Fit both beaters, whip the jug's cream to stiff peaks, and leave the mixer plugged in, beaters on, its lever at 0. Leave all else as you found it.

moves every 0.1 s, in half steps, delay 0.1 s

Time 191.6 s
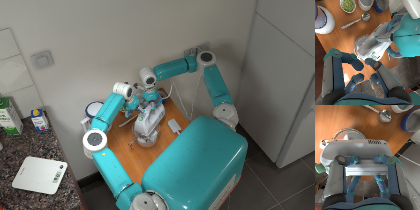C548 R487827541505600500598496520044t500470622i528500623m500527622r472500621e554771558 L467813523518594529554466577006t500500624i519500591m500481591r481500591e434766438

Ri462508474m495460473r540507472
Ri462508474m495460473r540507472
Ri462508474m495460473r540507472
Ri462508474m495460473r540507472
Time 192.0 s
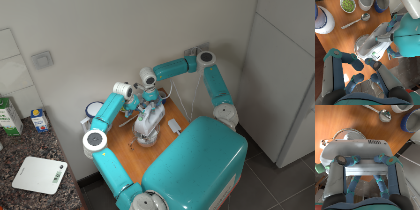C548 R487827541505600500598496520044t500470623i528500623m500527622r472500621e554771558 L467813523518594529554466577006t500500624i519500591m500481591r481500591e434766438

Ri462508474m495460473r540507472
Ri462508474m495460473r540507472
Rt499523490i462508474m495460473r540507472
Rt499523490i462508474m495460473r540507472
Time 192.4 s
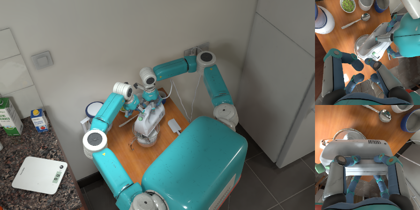C548 R487827541505600500598496520044t500470622i528500623m500527622r472500621e554771558 L468813523518594529554466577006t500500624i519500591m500481591r481500591e434766438

Ri462508474m495460473r540507472
Ri462508474m495460473r540507472
Rt499523490i462508474m495460473r540507472
Rt499523490i462508474m495460473r540507472
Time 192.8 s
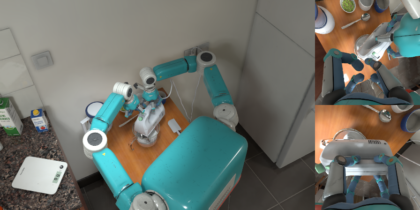C548 R487827541505600500598496520044t500470622i528500623m500527622r472500621e554771558 L467813523518594529554466577006t500500624i519500591m500481591r481500591e434766438

Rt499523490i462508474m495460473r540507472
Rt499523490i462508474m495460473r540507472
Ri462508474m495460473r540507472
Rt499523490i462508474m495460473r540508472
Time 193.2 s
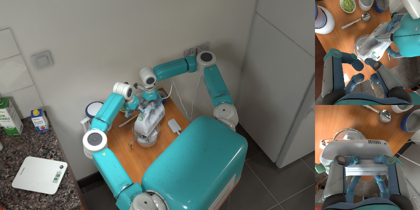C548 R487827541505600500598496520044t500470622i528500623m500527622r472500621e554771558 L467813523518594529554466577006t500500624i519500591m500481591r481500591e434766438

Rt499523490i462508474m495460473r540508472
Rt499523490i462508474m495460473r540508472
Rt499523490i462508474m495460473r540508472
Rt499523490i462508474m495460473r540508472
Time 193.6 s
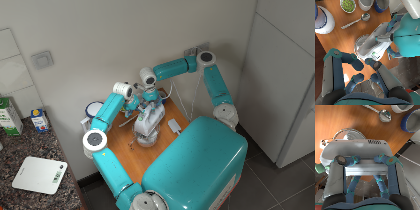C548 R487827541505600500598496520044t500470622i528500623m500527622r472500621e554771558 L467813523518594529554466577006t500500624i519500591m500481591r481500591e434766438

Rt499523490i462508474m495460473r540508472
Rt499523490i462508474m495460473r540508472
Rt499523490i462508474m495460473r540508472
Rt499523490i462508474m495460473r540508472
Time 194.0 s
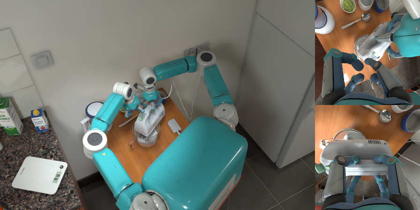C548 R487827541505600500598496520044t500470622i528500623m500527622r472500621e554771558 L468813523518594529554466577006t500500624i519500591m500481591r481500591e434766438

Rt499523490i462508474m495460473r540508472
Rt499523490i462508474m495460473r540508472
Rt499523490i462508474m495460473r540508472
Rt499523490i462508474m495460473r540508472
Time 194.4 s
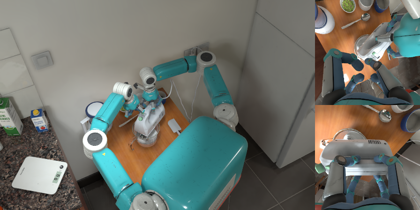C548 R487827541505600500598496520044t500470622i528500623m500527622r472500621e554771558 L468813523518594529554466577006t500500624i519500591m500481591r481500591e434766438

Rt499523490i462508474m495460473r540508472
Rt499523490i462508474m495460473r540508472
Rt499523490i462508474m495460473r540508472
Rt499523490i462508474m495460473r540508472
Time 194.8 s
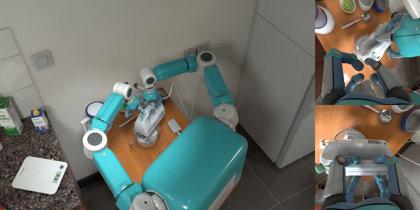C548 R487827541505600500598496520044t500470622i528500623m500527622r472500621e554771558 L468813523518594529554466577006t500500624i519500591m500481591r481500591e434766438

Rt499523490i462508474m495460473r540508472
Rt499523490i462508474m495460473r540508472
Rt499523490i462508474m495460473r540508472
Rt499523490i462508474m495460473r540508472
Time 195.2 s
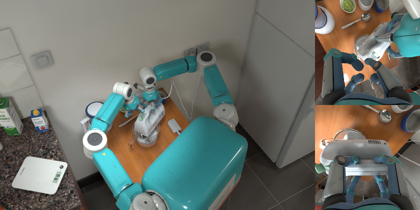C548 R487827541505600500598496520044t500470622i528500623m500527622r472500621e554771558 L467813523518594529554466577006t500500624i519500591m500481591r481500591e434766438

Rt499523490i462508474m495460473r540508472
Rt499523490i462508474m495460473r540508472
Rt499523490i462508474m495460473r540508472
Rt499523490i462508474m495460473r540508472
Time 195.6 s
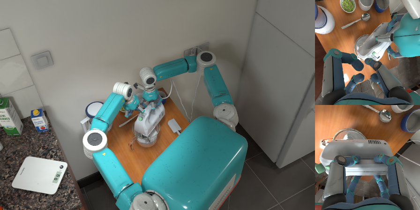C548 R487827541505600500598496520044t500470622i528500623m500527622r472500621e554771558 L468813523518594529554466577006t500500624i519500591m500481591r481500591e434766438

Rt499523490i462508474m495460473r540508472
Rt499522490i462508474m495460473r540508472
Rt499522490i462508474m495460473r540508472
Rt499522490i462508474m495460473r540508472
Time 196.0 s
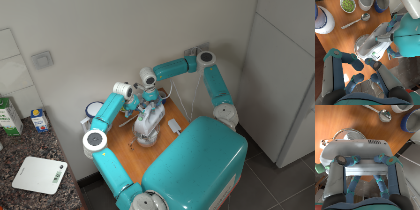C548 R487827541505600500598496520044t500470622i528500623m500527622r472500621e554771558 L467813523518594529554466577006t500500624i519500591m500481591r481500591e434766438

Rt499522491i462508474m495460473r540508472
Rt499522491i462508474m495460473r540508472
Rt499522491i462508474m495460473r540508472
Rt499522491i462508474m494460473r540508472
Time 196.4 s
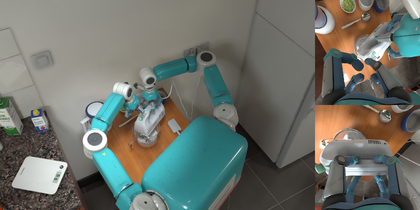C548 R487827541505600500598496520044t500470622i528500623m500527622r472500621e554771558 L467813523518594529554466577006t500500624i519500591m500481591r481500591e434766438

Rt499522491i462508474m494460473r540508472
Rt499522491i462508474m494460473r540508472
Rt499522491i462508474m494460473r540508472
Rt499522491i462508474m494460473r540508472
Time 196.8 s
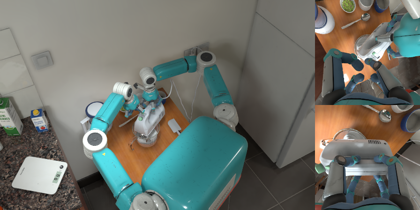C548 R487827541505600500598496520044t500470622i528500623m500527622r472500621e554771558 L467813523518594529554466577006t500500624i519500591m500481591r481500591e434766438

Rt499522491i462508474m494460473r540508472
Rt499522491i462508474m494460473r540508472
Rt499522491i462508474m494460473r540508472
Rt499522491i462508474m494460473r540508472
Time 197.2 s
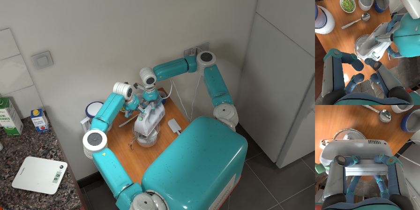C548 R487827541505600500598496520044t500470622i528500623m500527622r472500621e554771558 L467813523518594529554466577006t500500624i519500591m500481591r481500591e434766438

Rt499522491i462508474m494460473r540508472
Rt499522491i462508474m494460473r540508472
Rt499522491i462508474m494460473r540508472
Rt499522491i462508474m494460473r540508472
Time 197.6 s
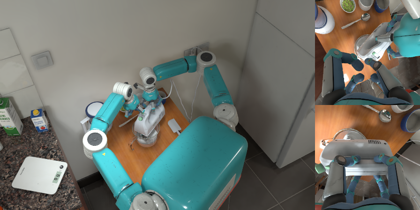C548 R487827541505600500598496520044t500470622i528500623m500527622r472500621e554771558 L467813523518594529554466577006t500500624i519500591m500481591r481500591e434766438

Rt499522491i462508474m494460473r540508472
Rt499522491i462508474m494460473r540508472
Rt499522491i462508474m494460473r540508472
Rt499522491i462508474m494460473r540508472
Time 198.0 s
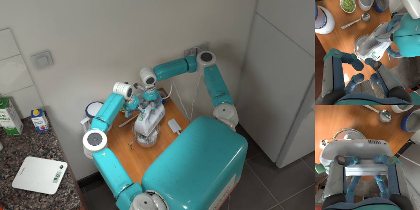C548 R487827541505600500598496520044t500470622i528500623m500527622r472500621e554771558 L468813523518594529554466577006t500500624i519500591m500481591r481500591e434766438

Rt499522491i462508474m494460473r540508472
Rt499522491i462508474m494460473r540508472
Rt499522491i462508474m494460473r540508472
Rt499522491i462508474m494460473r540508472
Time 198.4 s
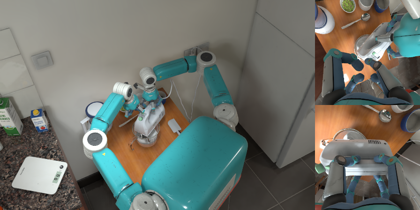C548 R487827541505600500598496520044t500470622i528500623m500527622r472500621e554771558 L468813523518594529554466577006t500500624i519500591m500481591r481500591e434766438

Rt499522491i462508474m494460473r540508472
Rt499522491i462508474m494460473r540508472
Rt499522491i462508474m494460473r540508472
Rt499522491i462508474m494460473r540508472
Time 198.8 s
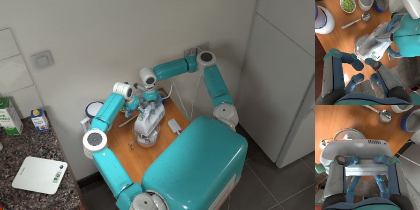C548 R487827541505600500598496520044t500470622i528500623m500527622r472500621e554771558 L467813523518594529554466577006t500500624i519500591m500481591r481500591e434766438

Rt499522491i462508474m494460473r540508472
Rt499522491i462508474m494460473r540508472
Rt499522491i462508474m494460473r540508472
Rt499522491i462508474m494460473r540508472
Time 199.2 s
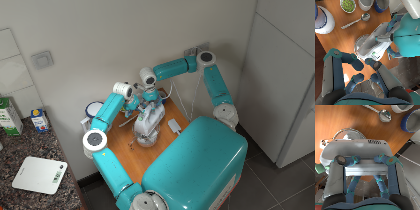C548 R487827541505600500598496520044t500470622i528500623m500527622r472500621e554771558 L468813523518594529554466577006t500500624i519500591m500481591r481500591e434766438

Rt499522491i462508474m494460473r540508472
Rt499522491i462508474m494460473r540508472
Rt499522491i462508474m494460473r540508472
Rt499522491i462508474m494460473r540508473
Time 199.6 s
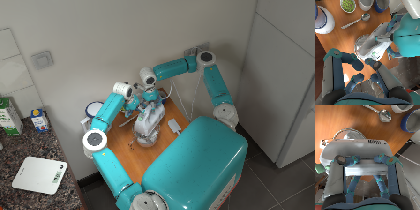C548 R487827541505600500598496520044t500470622i528500623m500527622r472500621e554771558 L468813523518594529554466577006t500500624i519500591m500481591r481500591e434766438

Rt499522491i462508474m494460473r540508473
Rt499522491i462508474m494460473r540508472
Rt499522491i462508474m494460473r540508472
Rt499522491i462508474m494460473r540508472
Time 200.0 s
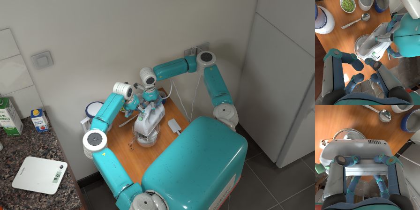C548 R487827541505600500598496520044t500470622i528500623m500527622r472500621e554771558 L468813523518594529554466577006t500500624i519500591m500481591r481500591e434766438

Rt499522491i462508474m494460473r540508473
Rt499522491i462508474m494460473r540508473
Rt499522491i462508474m494460473r540508473
Rt499522491i462508474m494460473r540508472
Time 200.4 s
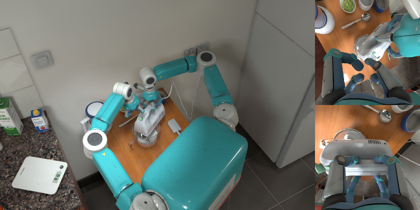C548 R487827541505600500598496520044t500470622i528500623m500527622r472500621e554771558 L468813523518594529554466577006t500500624i519500591m500481591r481500591e434766438

Rt499522491i462508474m494460473r540508472
Rt499522491i462508474m494460473r540508473
Rt499522491i462508474m494460473r540508473
Rt499522491i462509474m494460473r540508473
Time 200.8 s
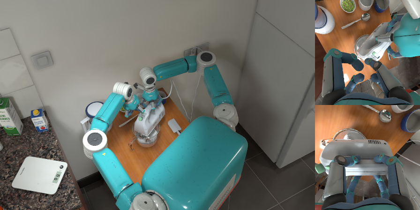C548 R487827541505600500598496520044t500470622i528500623m500527622r472500621e554771558 L468813523518594529554466577006t500500624i519500591m500481591r481500591e434766438

Rt499522491i462509474m494460473r540508473
Rt499522491i462509474m494460473r540508473
Rt499522491i462509474m494460473r540508473
Rt499522491i462509474m494460473r540508472
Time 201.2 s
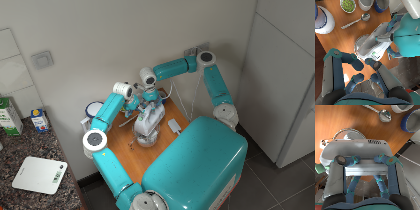C548 R487827541505600500598496520044t500470622i528500623m500527622r472500622e554771558 L468813523518594529554466577006t500500624i519500591m500481591r481500591e434766438

Rt499522491i462509474m494460473r540508473
Rt499522491i462509474m494460473r540508473
Rt499522491i462509474m494460473r540508473
Rt499522491i462509474m494460473r540508473
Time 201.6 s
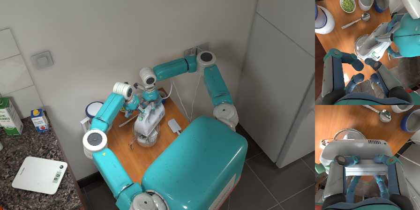C548 R487827541505600500598496520044t500470622i528500623m500527622r472500622e554771558 L468813523518594529554466577006t500500624i519500591m500481591r481500591e434766438

Rt499522491i462509474m494460473r540508473
Rt499522491i462509474m494460473r540508473
Rt499522491i462509474m494460473r540508473
Rt499522491i462509474m494460473r540508473
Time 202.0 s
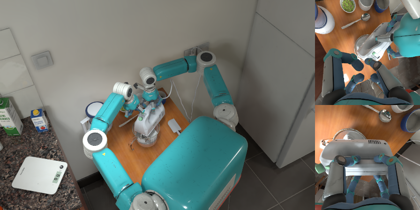C548 R487827541505600500598496520044t500470622i528500623m500527622r472500622e554771558 L468813523518594529554466577006t500500624i519500591m500481591r481500591e434766438

Rt499522491i462509474m494460473r540508473
Rt499522491i462509474m494460473r540508473
Rt499522491i462509474m494460473r540508473
Rt499522491i462509474m494460473r540508473
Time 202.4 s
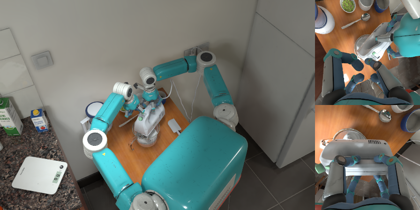C548 R487827541505600500598496520044t500470622i528500623m500527622r472500621e554771558 L467813523518594529554466577006t500500624i519500591m500481591r481500591e434766438

Rt499522491i462509474m494460473r540508473
Rt499522491i462509474m494460473r540508473
Rt499522491i462509474m494460473r540508473
Rt499522491i462509474m494460473r540508473
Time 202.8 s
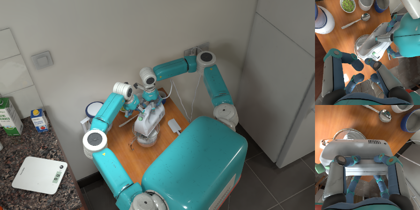C548 R487827541505600500598496520044t500470622i528500623m500527622r472500622e554771558 L467813523518594529554466577006t500500624i519500591m500481591r481500591e434766438

Rt499522491i462509474m494460473r540508473
Rt499522491i462509474m494460473r540508473
Rt499522491i462509473m494460473r540508472
Rt499522491i462509473m494460473r540508472
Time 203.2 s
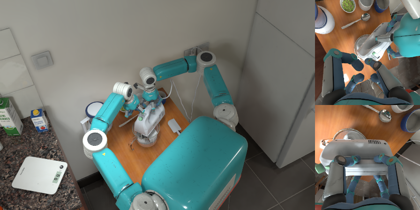C548 R487827541505600500598496520044t500470622i528500623m500527622r472500621e554771558 L468813523518594529554466577006t500500624i519500591m500481591r481500591e434766438

Rt499522491i462509474m494460473r540508473
Rt499522491i462509474m494460473r540508473
Rt499522491i462509473m494460473r540508472
Rt499522491i462509473m494460473r540508472
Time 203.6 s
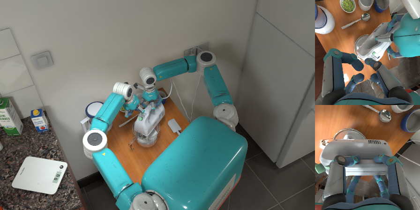C548 R487827541505600500598496520044t500470622i528500623m500527622r472500621e554771558 L468813523518594529554466577006t500500624i519500591m500481591r481500591e434766438

Rt499522491i462509473m494460473r540508472
Rt499522491i462509474m494460473r540508473
Rt499522491i462509474m494460473r540508473
Rt499522491i462509473m494460473r540508472
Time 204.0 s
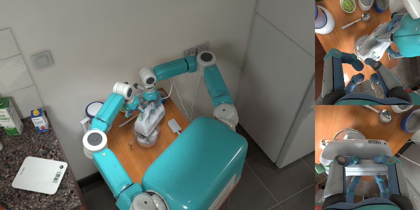C548 R487827541505600500598496520044t500470622i528500623m500527622r472500621e554771558 L468813523518594529554466577006t500500624i519500591m500481591r481500591e434766438

Rt499522491i462509473m494460473r540508472
Rt499522491i462509473m494460473r540508472
Rt499522491i462509473m494460473r540508472
Rt499522491i462509473m494460473r540508472
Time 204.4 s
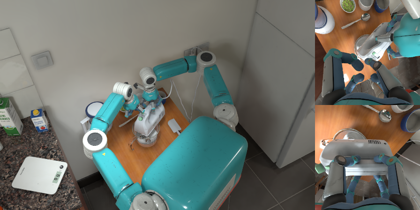C548 R487827541505600500598496520044t500470622i528500623m500527622r472500621e554771558 L467813523518594529554466577006t500500624i519500591m500481591r481500591e434766438

Rt499522491i462509473m494460473r540508472
Rt499522491i462509473m494460473r540508472
Rt499522491i462509473m494460473r540508472
Rt499522491i462509473m494460473r540508472
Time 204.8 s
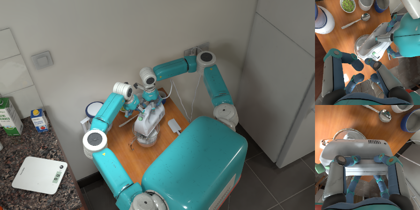C548 R487827541505600500598496520044t500470622i528500623m500527622r472500621e554771558 L468813523518594529554466577006t500500624i519500591m500481591r481500591e434766438

Rt499522491i462509473m494460473r540508472
Rt499522491i462509473m494460473r540508472
Rt499522491i462509473m494460473r540508472
Rt499522491i462509473m494460473r540508472
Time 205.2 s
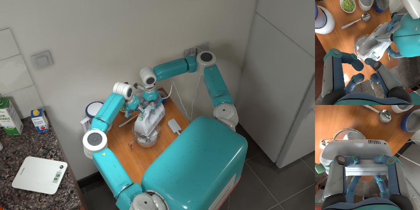C548 R487827541505600500598496520044t500470622i528500623m500527622r472500621e554771558 L467813523518594529554466577006t500500624i519500591m500481591r481500591e434766438

Rt499522491i462509473m494460473r540508472
Rt499522491i462509473m494460473r540508472
Rt499522491i462509473m494460473r540508472
Rt499522491i462509473m494460473r540508472
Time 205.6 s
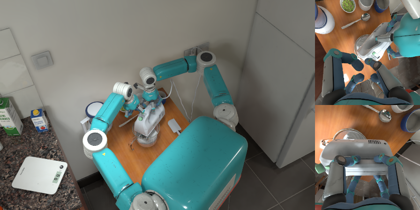C548 R487827541505600500598496520044t500470622i528500623m500527622r472500621e554771558 L468813523518594529554466577006t500500624i519500591m500481591r481500591e434766438

Rt499522491i462509473m494460473r540508472
Rt499522491i462509473m494460473r540508472
Rt499522491i462509473m494460473r540508472
Rt499522491i462509473m494460473r540508472
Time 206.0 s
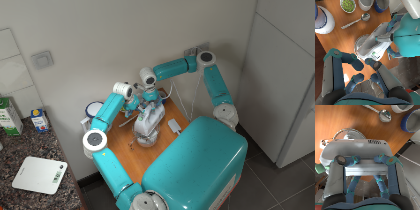C548 R487827541505600500598496520044t500470622i528500623m500527622r472500621e554771558 L467813523518594529554466577006t500500624i519500591m500481591r481500591e434766438

Rt499522491i462509473m494460473r540508472
Rt499522491i462509473m494460473r540508472
Rt499522491i462509473m494460473r540508472
Rt499522491i462509473m494460473r540508472
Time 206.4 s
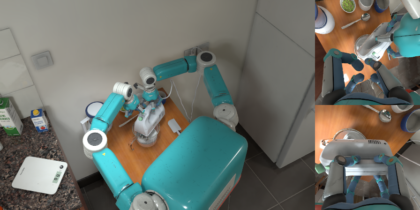C548 R487827541505600500598496520044t500470622i528500623m500527622r472500621e554771558 L467813523518594529554466577006t500500624i519500591m500481591r481500591e434766438

Rt499522491i462509473m494460473r540508472
Rt499522491i462509473m494460473r540508472
Rt499522491i462509473m494460473r540508472
Rt499522491i462509473m494460473r540508472
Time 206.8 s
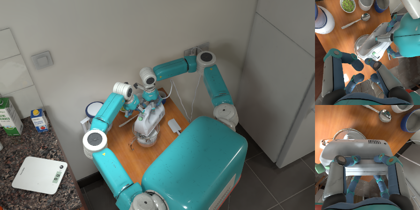C548 R487827541505600500598496520044t500470622i528500623m500527622r472500621e554771558 L467813523518594529554466577006t500500624i519500591m500481591r481500591e434766438

Rt499522491i462509473m494460473r540508472
Rt499522491i462509473m494460473r540508472
Rt499522491i462509473m494460473r540508472
Rt499522491i462509473m494460473r540508472
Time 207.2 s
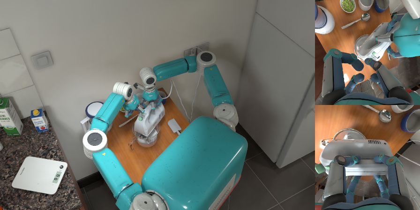C548 R487827541505600500598496520044t500470622i528500623m500527622r472500621e554771558 L468813523518594529554466577006t500500624i519500591m500481591r481500591e434766438

Rt499522491i462509473m494460473r540508472
Rt499522491i462509473m494460473r540508472
Rt499522491i462509473m494460473r540508472
Rt499522491i462509473m494460473r540508472
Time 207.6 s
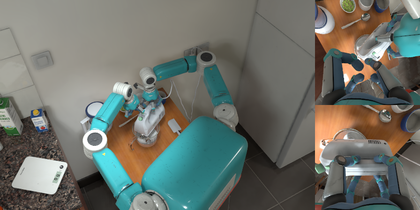C548 R487827541505600500598496520044t500470622i528500623m500527622r472500621e554771558 L467813523518594529554466577006t500500624i519500591m500481591r481500591e434766438

Rt499522491i462509473m494460473r540509472
Rt499522491i462509473m494460473r540509472
Rt499522491i462509473m494460473r540509472
Rt499522491i462509473m494460473r540509472
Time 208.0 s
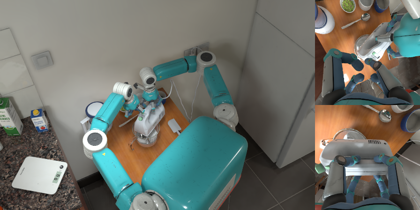C548 R487827541505600500598496520044t500470622i528500623m500527622r472500621e554771558 L467813523518594529554466577006t500500624i519500591m500481591r481500591e434766438

Rt499522491i462509473m494460473r540509472
Rt499522491i462509473m494460473r540509472
Rt499522491i462509473m494460473r540509472
Rt499522491i462509473m494460473r540509472
